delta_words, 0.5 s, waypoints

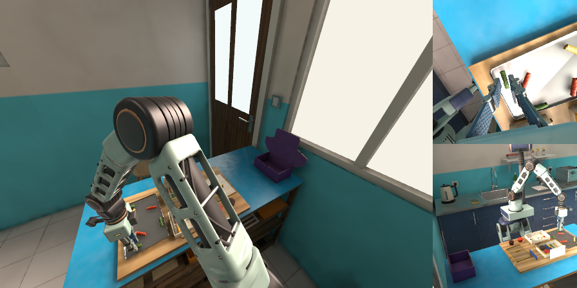R -328 629 285, 0 100 -1, -38 1 93, 21. Base. Camera 687, 0 51 86, 100 0 0

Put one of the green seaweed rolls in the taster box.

R down 9 tipaway 0 B500500500
